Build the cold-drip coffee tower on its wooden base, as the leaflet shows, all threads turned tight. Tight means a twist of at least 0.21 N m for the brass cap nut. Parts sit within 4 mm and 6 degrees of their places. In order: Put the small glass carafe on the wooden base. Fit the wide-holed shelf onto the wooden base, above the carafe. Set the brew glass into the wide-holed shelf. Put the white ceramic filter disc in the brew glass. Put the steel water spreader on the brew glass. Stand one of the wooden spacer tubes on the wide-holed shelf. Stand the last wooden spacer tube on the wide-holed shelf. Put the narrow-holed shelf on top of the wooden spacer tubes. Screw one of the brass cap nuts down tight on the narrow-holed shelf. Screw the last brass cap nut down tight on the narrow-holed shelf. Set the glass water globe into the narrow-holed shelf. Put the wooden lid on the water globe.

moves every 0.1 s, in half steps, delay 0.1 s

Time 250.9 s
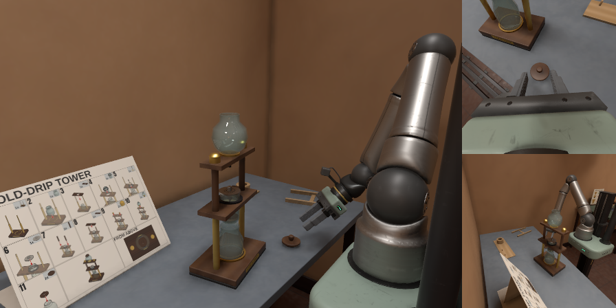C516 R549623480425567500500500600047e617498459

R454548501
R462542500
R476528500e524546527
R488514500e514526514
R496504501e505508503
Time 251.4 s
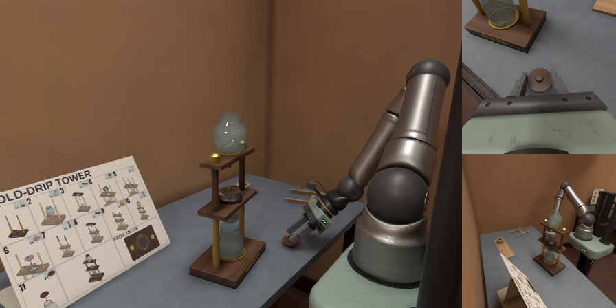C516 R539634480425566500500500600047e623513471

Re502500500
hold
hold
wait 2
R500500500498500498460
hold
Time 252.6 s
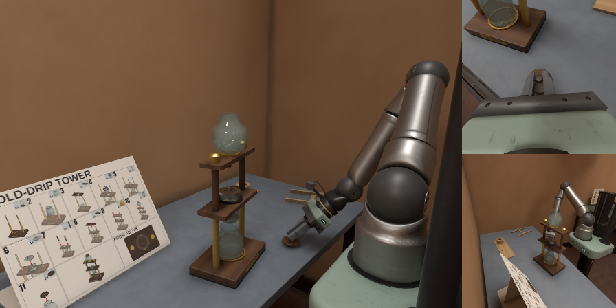C516 R539633480426567500500501600015e623513471

R490428502
R484412502
R479404505
R475400506
R473398506
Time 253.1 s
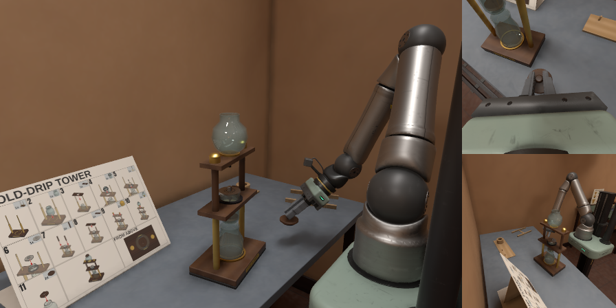C516 R536613481426567500500500600015e607491455

R473398508500498502500
R473400508
R473400508
R473400508
R473398510
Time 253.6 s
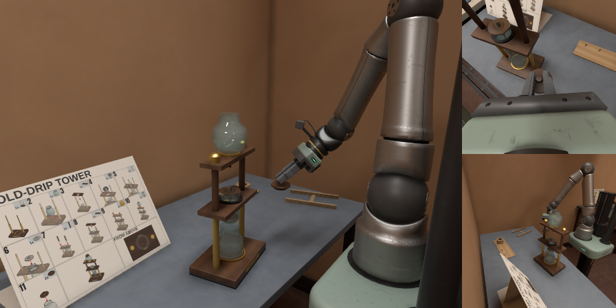C516 R529585483426567499499500600015e585476427

R473398510
R473400508500498502500
R473398506e457502442
R472398504e455504446
R471398498
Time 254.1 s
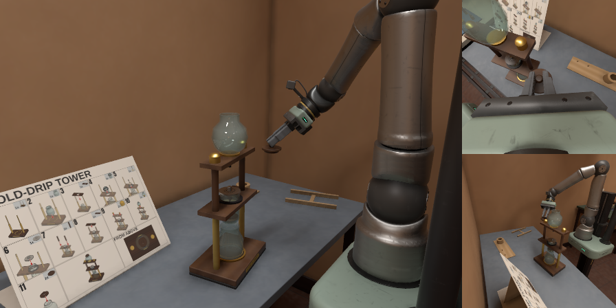C516 R521557484426567499499500600015e571474406

R474400490500498502500
R474402478
R476410461500498500500
R479420443500496500500e459522431
R483438428e458528426
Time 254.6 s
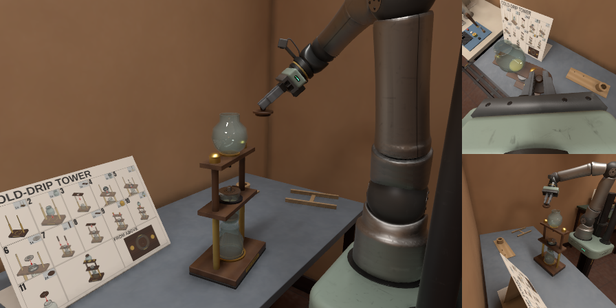C516 R514530479426567498498500600015e561476391

R488462421498496502500e466530422
R495482428
R498494450
R502500471500498500500
hold
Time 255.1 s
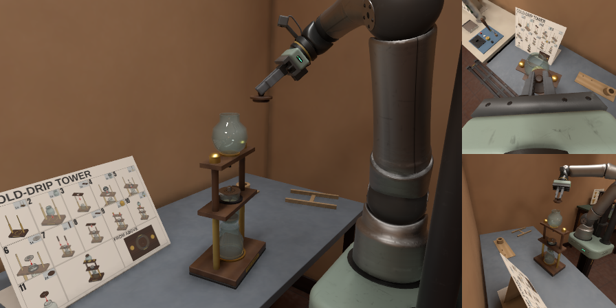C516 R512521460426567496495500600015e553484372

R500500500
hold
hold
hold
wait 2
R488502498
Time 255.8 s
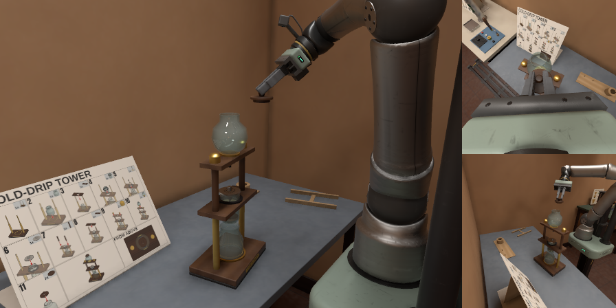C516 R512521459426567496495500600015e553484371

R469504499
R449508498500500498500
R435510496e488504498
R430510495
R439510495
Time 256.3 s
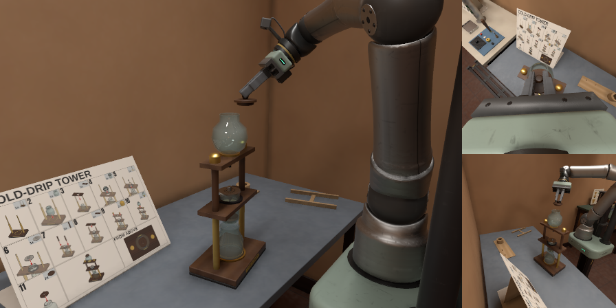C516 R499523458427568496494500600015e552485371

R459516498
R478522499502500500500
R492522499
R498518498
R500516500
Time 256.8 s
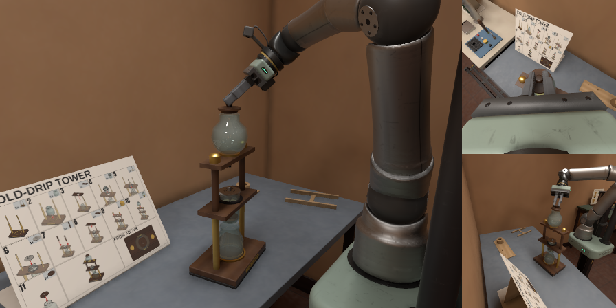C516 R491528457427568496494500600015e551485371

R500514500e494502499
hold
hold
hold
hold
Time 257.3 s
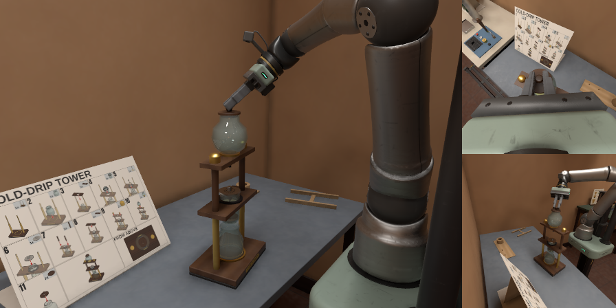C516 R491530457427568496494500600015e550485371

R500500500500500500525
hold
hold
hold
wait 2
R510492500
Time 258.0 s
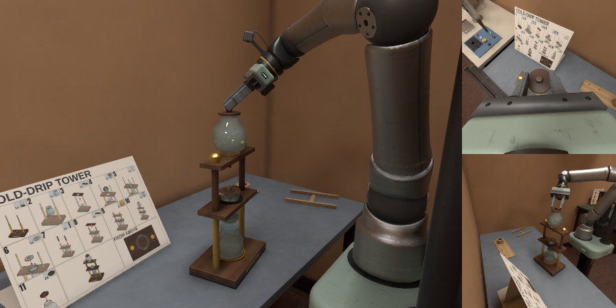C516 R491530457427568496494500600040e550485371

R523480503
R537468502
R549460502
R561458503e504500499
R569462503e502498502
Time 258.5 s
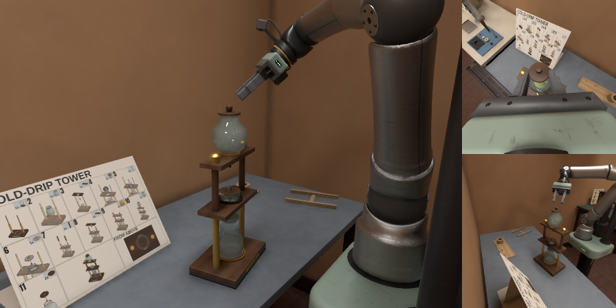C516 R501522458427568496495500600040e552485370

R580472504e507496505
R586482505
R582488505
R571490503
R551492502
